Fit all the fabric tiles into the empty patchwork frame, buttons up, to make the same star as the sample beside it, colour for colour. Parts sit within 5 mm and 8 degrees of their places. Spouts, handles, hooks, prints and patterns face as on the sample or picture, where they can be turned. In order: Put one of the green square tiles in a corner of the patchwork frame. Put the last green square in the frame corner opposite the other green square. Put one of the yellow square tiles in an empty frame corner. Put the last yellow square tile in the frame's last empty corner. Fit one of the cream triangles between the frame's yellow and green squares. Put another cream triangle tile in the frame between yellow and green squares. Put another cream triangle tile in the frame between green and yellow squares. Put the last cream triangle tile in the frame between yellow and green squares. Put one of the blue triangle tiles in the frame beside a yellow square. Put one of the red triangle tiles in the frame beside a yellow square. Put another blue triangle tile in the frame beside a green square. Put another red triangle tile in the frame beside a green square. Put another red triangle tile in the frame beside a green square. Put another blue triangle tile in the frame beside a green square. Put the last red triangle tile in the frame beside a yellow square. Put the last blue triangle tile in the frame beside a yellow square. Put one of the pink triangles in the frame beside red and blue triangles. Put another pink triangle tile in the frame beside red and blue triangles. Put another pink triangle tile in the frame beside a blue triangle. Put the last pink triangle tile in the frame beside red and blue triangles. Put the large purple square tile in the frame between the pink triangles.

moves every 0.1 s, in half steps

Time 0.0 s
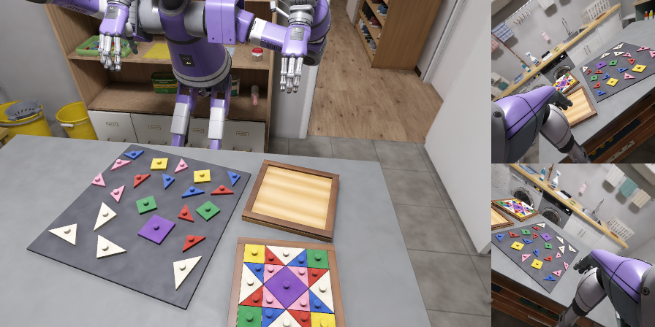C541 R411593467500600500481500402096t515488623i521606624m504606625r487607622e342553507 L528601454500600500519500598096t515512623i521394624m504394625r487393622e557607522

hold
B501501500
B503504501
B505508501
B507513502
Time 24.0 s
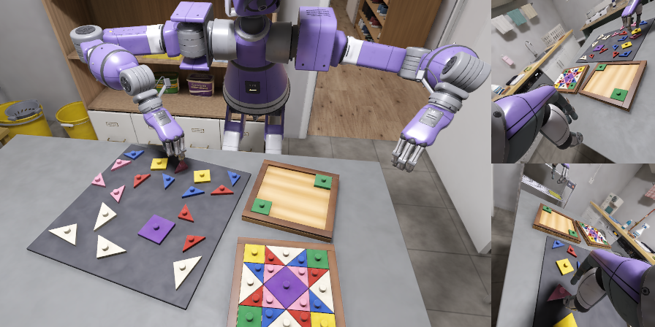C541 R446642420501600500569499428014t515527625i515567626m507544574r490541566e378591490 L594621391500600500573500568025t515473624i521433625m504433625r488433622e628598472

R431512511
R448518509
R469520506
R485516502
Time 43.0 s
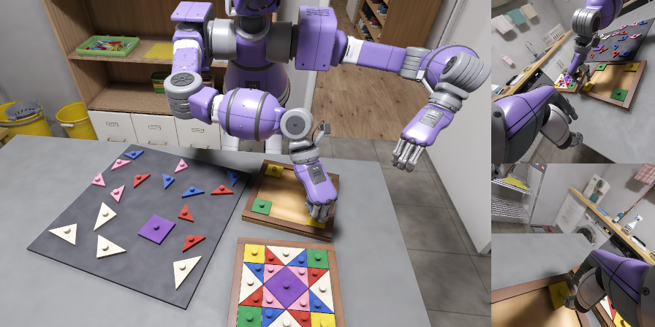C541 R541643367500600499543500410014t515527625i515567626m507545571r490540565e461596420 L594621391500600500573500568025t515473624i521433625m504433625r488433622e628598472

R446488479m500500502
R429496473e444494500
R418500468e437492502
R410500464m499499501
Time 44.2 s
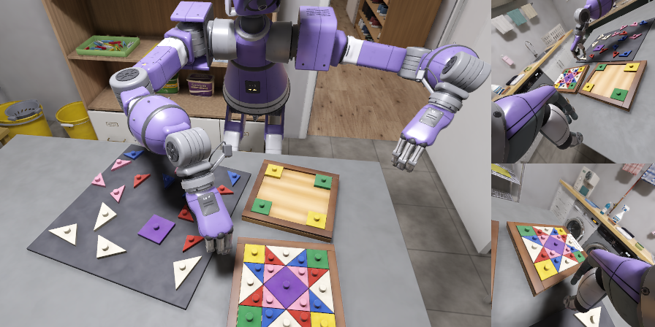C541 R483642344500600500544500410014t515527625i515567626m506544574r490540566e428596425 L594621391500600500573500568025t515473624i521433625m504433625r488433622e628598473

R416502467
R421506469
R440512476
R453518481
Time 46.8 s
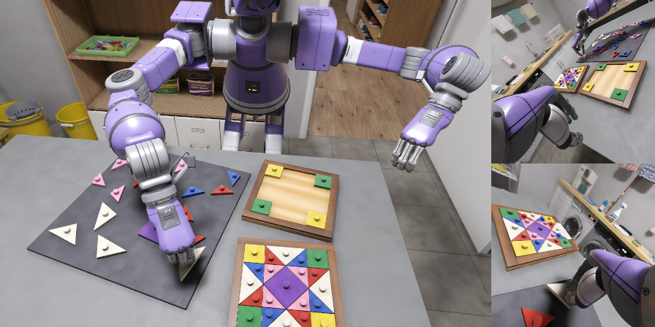C541 R469643339500600500546500411002t515534625i516558626m506544568r490541560e424597427 L594621391500600500573500568025t515473624i521433625m504433625r488433622e628598472

R566490538500494500500
R579498544500494500500
R587500548500494500500
R592500551502494501500e519494491
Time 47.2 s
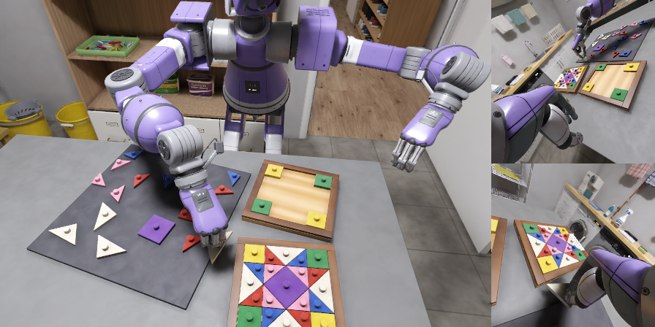C541 R485642348500600499549500413002t515534625i516558626m506544566r490541559e425597427 L594621391500600500573500568025t515473624i521433625m504433625r488433622e628598472

R590500551502494501500e523494490
R588500550501494498500e526496488
R588500550501494498500
R590500551500494500500
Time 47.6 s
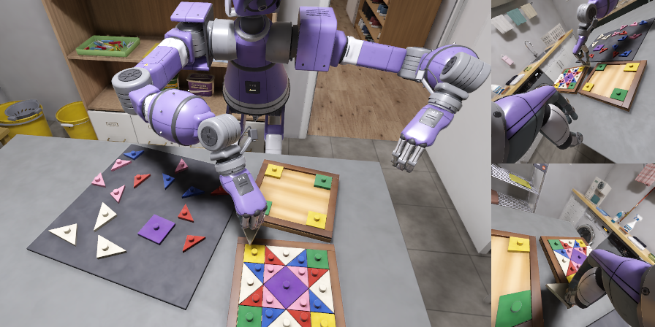C541 R505642360500600500553500415002t515534625i516557626m506544566r490541559e430596424 L594621391500600500573500568025t515473624i521433625m504433625r488433622e628598472

R588500548500494500500
R588500550500494500500
R590500551500494500500e553496487
R586500550500494500500e557494488
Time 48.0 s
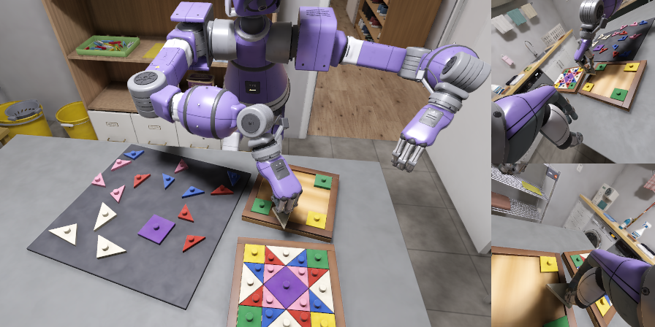C541 R524642371500600500557500418002t515534625i516557626m506544566r490541559e441596421 L594621391500600500573500568025t515473624i521433625m504433625r488433622e628598472

R588500550501494498500e563496490
R583500547501494498500
R572500540500494500500
R559504534500494500500
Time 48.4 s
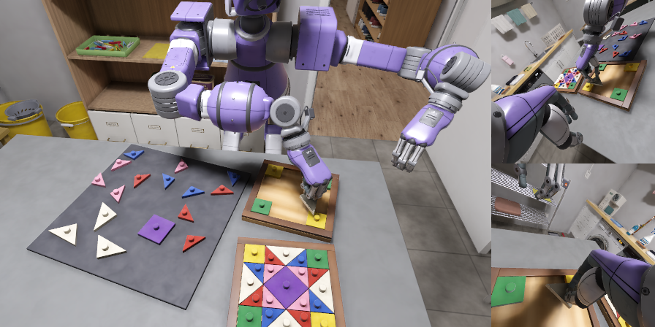C541 R542642381500600500560500420002t515534625i516557626m506544566r490541559e454595420 L594621391500600500573500568025t515473624i521433625m504433625r488433622e628598472

R545510524500494500500
R527514515
R514514508
R503510503
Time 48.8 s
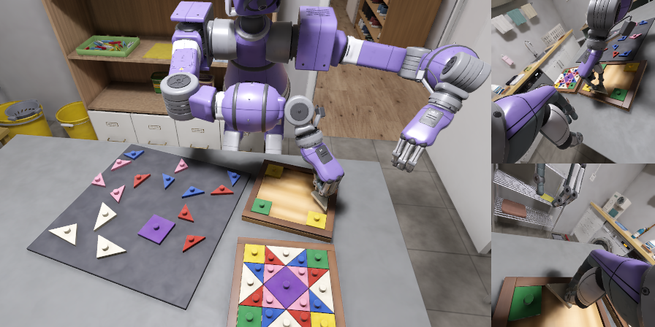C541 R549644385500600500562500422002t515534625i516557626m506544566r490541559e459597420 L594621391500600500573500568025t515473624i521433625m504433625r488433622e628598472

hold
R500500500
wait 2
R500504500
R501508498
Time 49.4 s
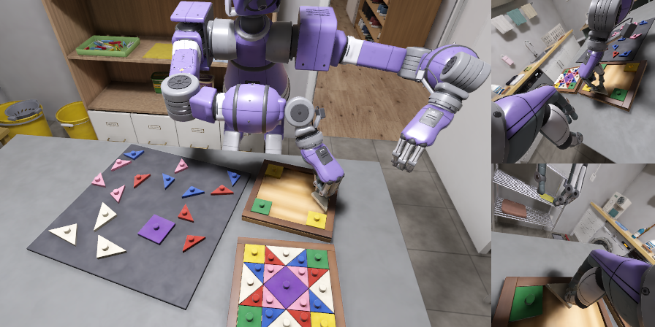C541 R549645386500600500562500422002t515534625i516557626m506544566r490541559e459597420 L594621391500600500573500568025t515473624i521433625m504433625r488433622e628598472

R501510498
R500508500
R499508502
R500508500
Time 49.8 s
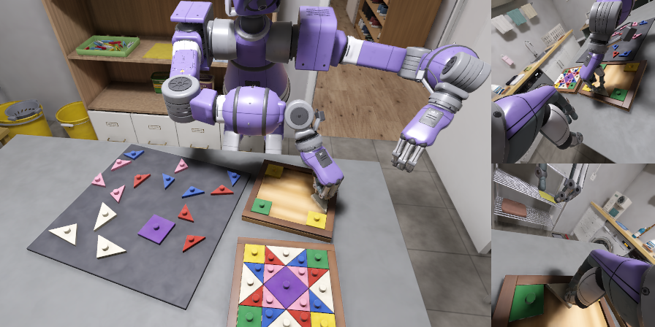C541 R549647385500600500562500422002t515534625i516557626m506544566r490541559e459599420 L594621391500600500573500568025t515473624i521433625m504433625r488433622e628598472

R502508499
R504506499
hold
hold
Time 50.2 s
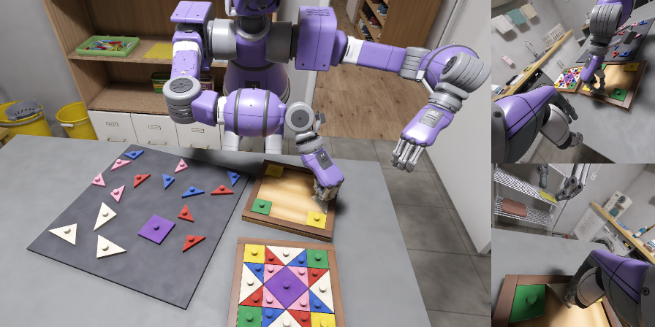C541 R550648385500600500562500422002t515534625i516557626m506544566r490541559e460599421 L594621391500600500573500568025t515473624i521433625m504433625r488433622e628598472

hold
Rt501504499i501496499
R501502498t500501500i500499500
Rt500499500i500501500
Rt500498500i500501500
Rt500498500i500502500
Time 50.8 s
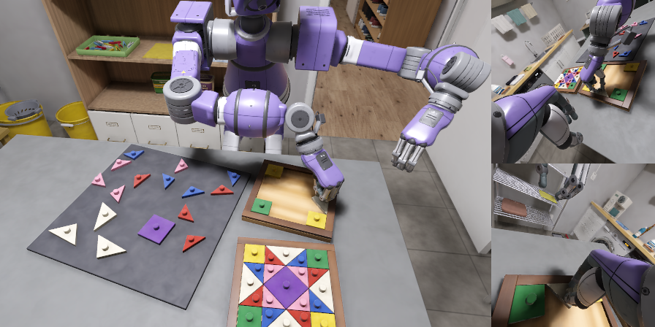C541 R550649385500600500562500422005t515532625i516559627m506544566r490541559e460600421 L594621391500600500573500568025t515473624i521433625m504433625r488433622e628598472

Rt500497500i499503500
Rt500493499i499509499m500500502r500499502
R498498499t500495499i499508499m500500505r500499504
R498486499t500497499i499505499r500499505
